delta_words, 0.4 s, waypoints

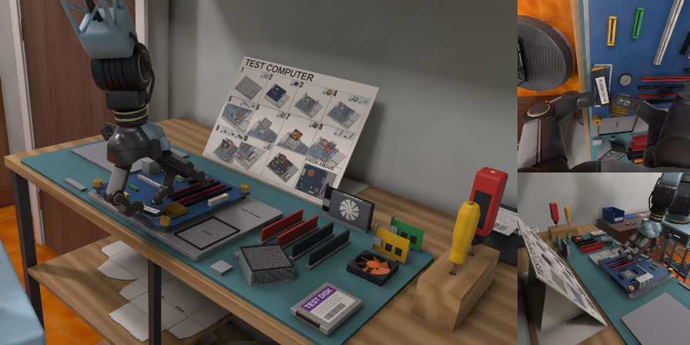R -183 463 889, 15 99 5, 65 -14 74, 27, tips 0 -26 158, 30 124 157, 0 24 161, -30 124 157. Base. Camera 514, 3 39 92, 100 -8 0

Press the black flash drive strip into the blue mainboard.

R left 7 down 7 away 7 ccw 1 tipleft 6 open 1t500500500i500500500m500500500r500500500 B500500500
